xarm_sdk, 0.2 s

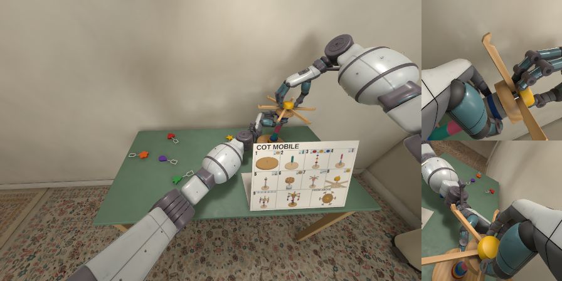R 848 -417 299, -1 -1 -100, 22 97 -1, 46, tips 22 24 153, 34 91 155, 9 91 154. L 846 -406 215, 1 -99 14, -100 -1 0, 30, tips 21 -24 153, 21 -93 155, 9 -56 78. Base. Head -2 43. Camera 229 -3 643, 73 -3 -69, -4 -100 0
right.set_servo_cartesian([847.6, -416.7, 298.7, -179.5, -0.4, 167.1])
right.set_gripper_position(330)
right.move_thumb(21.9, 24.2, 153.5)
right.move_index(33.7, 90.9, 154.9)
right.move_middle(9.0, 90.6, 154.4)
left.set_servo_cartesian([845.6, -405.6, 214.7, -1.6, -82.1, 92.2])
left.set_gripper_position(214)
left.move_thumb(21.1, -24.2, 153.2)
left.move_index(21.5, -93.0, 154.9)
left.move_middle(8.7, -56.0, 78.2)
base.move(0.0, 0.0, 0.0)
head.move(-2.4, 43.3)

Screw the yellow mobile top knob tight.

right.set_servo_cartesian([847.2, -416.6, 298.6, -180.2, -0.2, 141.5])
right.set_gripper_position(226)
right.move_thumb(21.8, 26.7, 153.3)
right.move_index(33.9, 89.4, 154.7)
right.move_middle(8.9, 89.0, 154.0)
left.set_servo_cartesian([844.6, -406.1, 215.0, -2.4, -82.2, 92.8])
left.set_gripper_position(105)
left.move_thumb(21.5, -31.6, 151.9)
left.move_index(22.8, -81.7, 153.3)
left.move_middle(8.7, -55.6, 78.6)
base.move(-0.1, -0.2, 0.0)
